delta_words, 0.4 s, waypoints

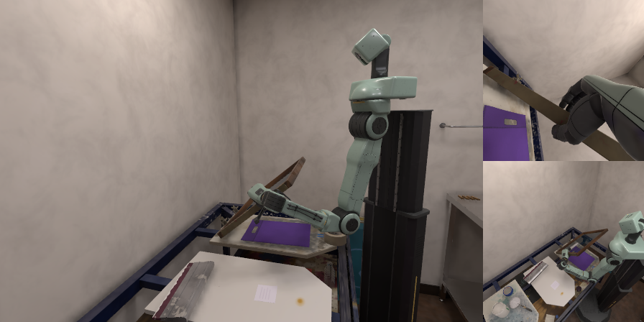R 72 442 1199, 20 63 75, -59 -53 61, 40, tips 20 24 148, 27 83 149, 5 84 149, -16 84 145. Camera 671, -1 19 98, 100 4 0

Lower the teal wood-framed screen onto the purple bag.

R right 43 down 72 near 14 tipnear 6 cw 7 tipleft 11 close 32t501523495i500491498m500495498r500499500
